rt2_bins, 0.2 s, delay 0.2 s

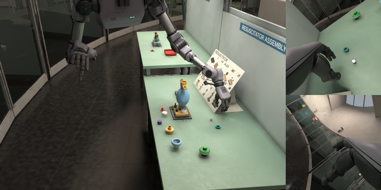R 450 -343 472, 69 -31 -65, 71 12 69, 96, tips 15 -12 123, 26 105 124, 5 106 125, -16 106 122, -40 102 103. L 461 495 86, 1 0 -100, -100 8 -1, 50, tips 15 -14 124, 23 -79 125, 5 -79 125, -11 -40 66, -27 -38 59. Base. Camera 1580 -519 916, -82 35 -45, 40 92 -2

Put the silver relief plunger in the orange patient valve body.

0 128 128 128 128 128 128 0 128 128 128 128 128 128 128 128 128 128 128 128 128 128 128 129 115 118 128 128 128 123 128 128 128 128 128 128 128 128 128 128 128 128 128 128 128 128 128 128
